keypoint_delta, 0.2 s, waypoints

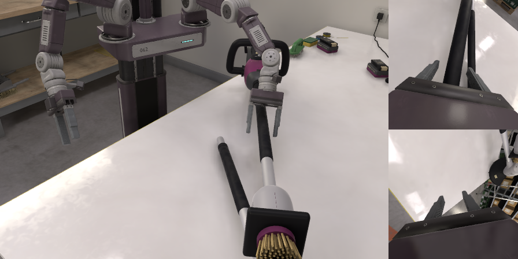R -382 669 976, 32 71 -63, 67 -64 -38, 53. L 246 706 1086, -14 75 -64, -99 -7 13, 82. Camera 1704, 1 54 84, 100 -1 0

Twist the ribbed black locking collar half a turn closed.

R500499500 L500496507502499499502497498
